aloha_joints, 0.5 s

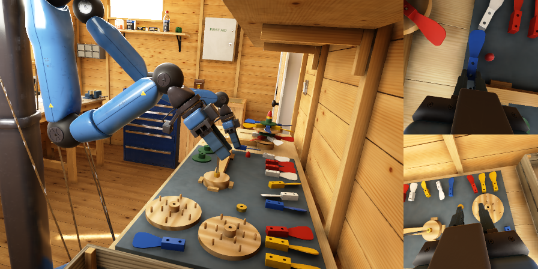R joints 20 -2 129 0 -84 0, 507 -371 214, 64 -23 -73, -34 -94 0, 36. L joints -1 36 51 11 -63 -25, 730 168 53, 40 -17 -90, -39 -92 0, 19. Torso joints 796. Base. Camera 321 -977 432, 19 94 -27, 98 -18 8
[-0.015, 0.634, 0.882, 0.190, -1.103, -0.438, 0.20, 0.350, -0.033, 2.252, -0.001, -1.467, -0.006, 0.39, 0.796, 0.000, 0.000, 0.000]

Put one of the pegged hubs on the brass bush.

[-0.016, 0.653, 0.788, 0.199, -1.020, -0.451, 0.36, 0.349, -0.032, 2.250, -0.001, -1.467, -0.006, 0.39, 0.796, 0.000, 0.000, 0.000]
